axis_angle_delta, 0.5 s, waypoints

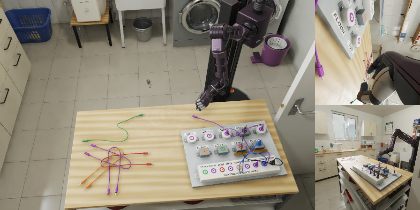R 162 -652 120, -58 -45 -67, 57 -82 6, 13, tips 15 22 90, 15 57 92, 5 36 62, -8 34 55, -18 33 50. Base. Camera 765 -1467 1427, -46 40 -79, 68 73 -3

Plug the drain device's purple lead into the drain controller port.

position: 0.0 0.0 -8.7; rotation: 0.27 -0.06 -0.96 14.8; gripper: 1.3; thumb: 0.0 0.1 -0.1; index: 0.0 -0.1 0.0; middle: 0.0 0.0 0.0; ring: 0.0 0.0 0.0; little: 0.0 0.0 -0.1
base: 0.0 0.0 0.0
